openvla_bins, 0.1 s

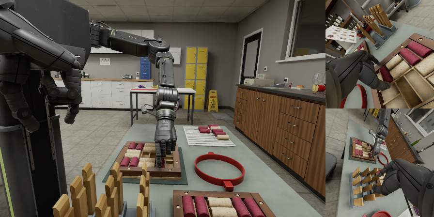R -141 13 209, -1 98 21, 64 -15 75, 15, tips 12 20 104, 13 60 105, 5 36 62, -9 34 55, -18 32 50. L -8 152 509, -2 98 21, 3 -21 98, 37, tips 12 -5 105, 13 -73 106, 5 -37 57, -9 -36 49, -19 -33 45. Base. Camera 301, 2 -98 -21

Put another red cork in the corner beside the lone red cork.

128 128 128 128 128 128 49 128 128 128 128 128 128 128 128 128 128 128 128 128 128 128 133 118 133 128 121 127 116 128 128 128 128 128 128 128 128 130 128 128 128 128 128 128 128 128 128
